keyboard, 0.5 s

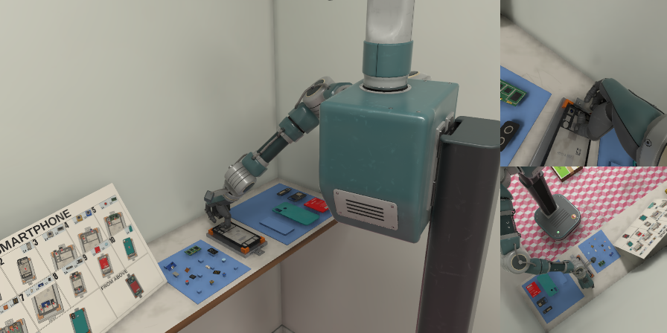R -136 759 1230, 0 100 0, -67 0 74, 14, tips 17 26 107, 17 68 108, 7 43 74, -10 40 66, -22 39 60. Base. Camera 1630, -2 41 91, 100 5 0

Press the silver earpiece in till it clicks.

> d6 r7 s6 q2
